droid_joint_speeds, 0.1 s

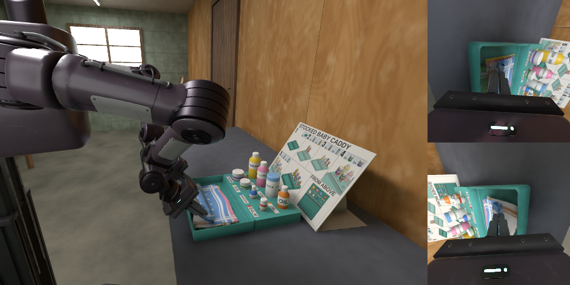R joints 80 28 -128 116 -60 -72 98, 428 -149 51, 71 -13 -69, -68 13 -72, 2. L joints 88 18 -137 111 -23 -61 60, 464 46 51, 71 -14 -69, 68 -13 73, 2. Torso joints 764. Base. Camera 195 -695 493, 42 85 -32, 90 -44 1

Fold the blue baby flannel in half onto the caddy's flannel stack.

[0.00, 0.00, 0.00, 0.00, 0.00, 0.00, 0.00, 1.00, 0.00, 0.00, 0.00, 0.00, 0.00, 0.00, 0.00, 1.00, 0.000, 0.000, 0.000, 0.00]
